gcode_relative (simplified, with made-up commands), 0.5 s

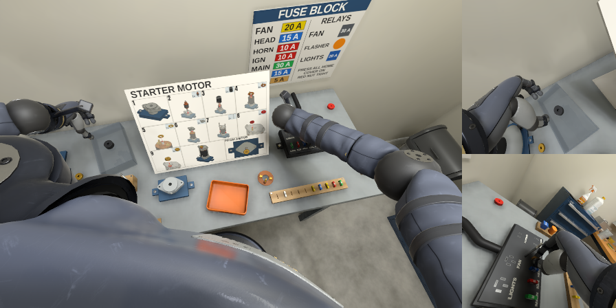R 579 -91 48, 8 -16 -98, 43 -88 18, 0, tips 14 42 124, 16 54 125, 7 45 63, -10 43 56, -22 42 50. L 276 573 161, 0 0 -100, -75 -66 0, 44, tips 15 -17 124, 23 -77 125, 6 -76 125, -10 -40 66, -21 -39 60. Base. Head 23 63. Camera 106 25 708, 42 18 -89, 39 -92 0

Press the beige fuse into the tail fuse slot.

T1 G91 G1 X-0.6 Y0.2 Z-4.8 A-0.9 B-0.9 C0.2 S0.0
T2 G91 G1 X0.0 Y0.0 Z0.0 A0.0 B0.0 C0.0 S44.3
